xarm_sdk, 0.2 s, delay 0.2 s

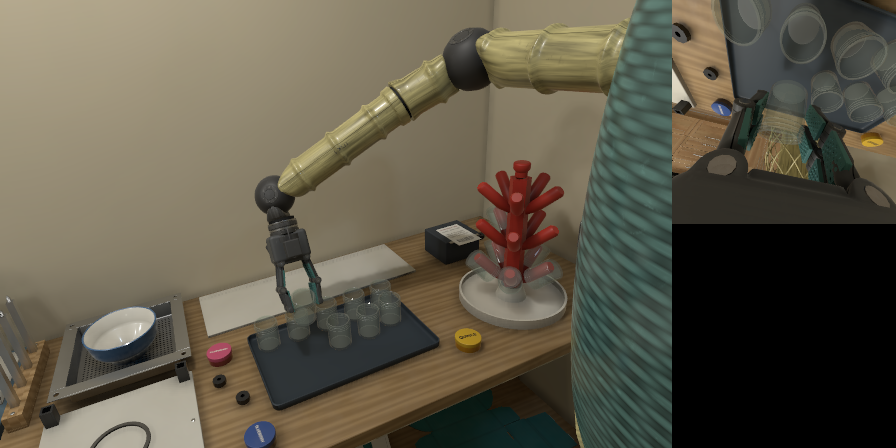R 732 -6 141, -43 16 -89, -34 -94 0, 50. Camera 72 430 673, 70 -58 -42, -67 -74 -9
arm.set_servo_cartesian([732.1, -6.1, 140.9, -179.9, 27.3, -19.9])
arm.set_gripper_position(383)

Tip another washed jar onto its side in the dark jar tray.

arm.set_servo_cartesian([728.6, -14.4, 153.0, -180.0, 10.6, -14.3])
arm.set_gripper_position(312)
